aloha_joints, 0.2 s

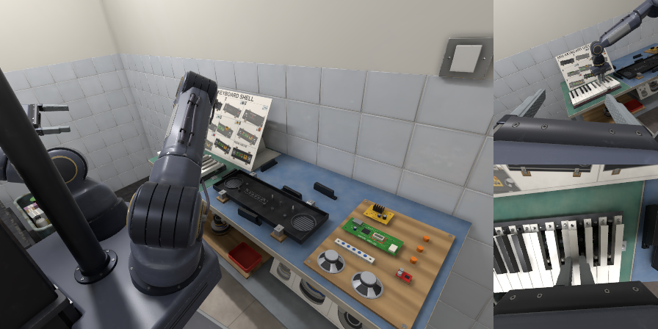R joints -33 77 16 52 -33 69 -110, 501 187 49, 0 1 -100, -25 -97 -1, 12. L joints -21 -53 -74 105 17 71 59, 217 487 296, 87 -44 -22, -49 -78 -38, 110. Torso joints 528. Base. Camera -138 -533 546, 70 51 -51, 54 -84 -10
[-0.370, -0.921, -1.291, 1.835, 0.293, 1.241, 1.031, 1.00, -0.581, 1.344, 0.279, 0.904, -0.581, 1.200, -1.918, 0.11, 0.528, 0.000, 0.000, 0.000]

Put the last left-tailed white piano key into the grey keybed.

[-0.371, -0.921, -1.291, 1.835, 0.293, 1.241, 1.031, 1.00, -0.579, 1.354, 0.277, 0.901, -0.583, 1.190, -1.918, 0.00, 0.528, 0.000, 0.000, 0.000]
